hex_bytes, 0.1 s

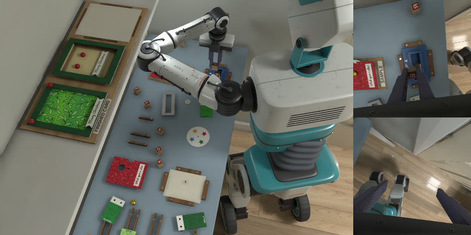R 532 1043 967, 0 100 0, 99 0 16, 128. L 92 1222 993, -2 100 0, 97 1 -25, 21. Base. Camera 1313, -5 86 51, 100 6 0

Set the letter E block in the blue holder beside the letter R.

80080080080080080000081781C852800800800FF7800800800
